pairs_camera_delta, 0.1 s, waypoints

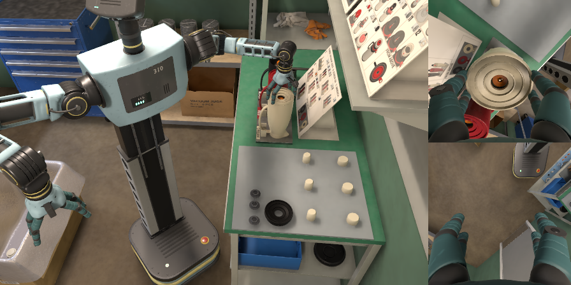R -391 202 926, 4 69 72, 81 -45 38, 112, tips 19 -66 131, 19 66 131, -19 66 131, -19 -66 131. L 297 -209 1609, 4 69 72, -89 36 -30, 98, tips 19 56 131, 19 -58 131, -19 -57 131, -19 58 131. Base. Camera 1284, -4 -69 -72

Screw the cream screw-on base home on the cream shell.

R: position x=+0 y=+0 z=+0 rotation rx=+0.0 ry=+0.0 rz=+0.0 | L: position x=+0 y=-1 z=-1 rotation rx=+0.1 ry=+0.2 rz=+0.2 grip=-14 thumb thumb_x=+0 thumb_y=-2 thumb_z=+0 index index_x=+0 index_y=+4 index_z=+1 middle middle_x=+0 middle_y=+4 middle_z=+1 ring ring_x=+0 ring_y=-4 ring_z=+1 | base forward=+0 left=+0 turn_left=+0.0
